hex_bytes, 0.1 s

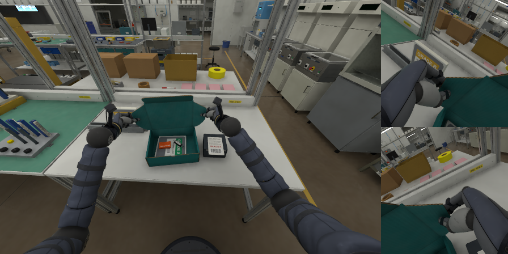R 64 399 528, -70 50 51, 59 -2 81, 0, tips 13 41 124, 24 52 126, 5 56 126, -10 43 56, -22 42 51. L -266 399 490, 56 50 66, 75 2 -66, 0, tips 14 -41 123, 24 -52 125, 6 -55 126, -10 -42 56, -22 -42 51. Base. Camera 593, 0 68 73, 100 0 0

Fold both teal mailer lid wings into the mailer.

7F87C27FC7497F4870FFF8008008008008008008008008008008008008008008008008417FD8A37F5792FFF800800800800800800800800800800800800800800800800800800
